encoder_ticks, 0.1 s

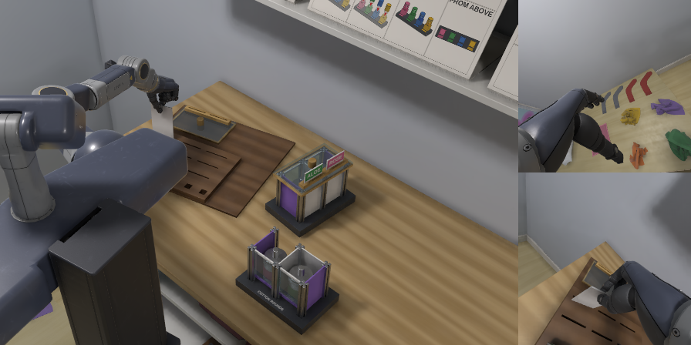R joints 28 89 102 54 -101 -40 7, 404 -750 131, 1 -3 -100, 6 -100 3, 0, tips 15 40 124, 17 53 125, 7 43 68, -10 40 60, -21 40 54. L joints -58 79 38 77 -59 -98 0, 545 -43 337, 0 0 -100, -100 0 0, 96, tips 15 12 123, 21 -106 124, 4 -106 125, -13 -107 122, -28 -104 102. Torso joints 577. Base. Camera -668 465 1292, 39 -64 -66, -85 -53 1
2367,3057,3214,2663,904,1591,2129,0,15,40,124,17,53,125,7,43,68,-10,40,60,-21,40,54,1387,2949,2482,2922,1375,931,2044,96,15,12,123,21,-106,124,4,-106,125,-13,-107,122,-28,-104,102,577,0,0,2048

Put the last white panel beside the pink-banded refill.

2345,3120,3210,2727,890,1562,2087,0,16,50,120,18,43,121,7,43,65,-10,41,58,-21,41,53,1387,2950,2482,2923,1375,931,2043,96,15,12,123,21,-106,124,4,-106,125,-13,-107,122,-28,-104,102,577,0,0,2048
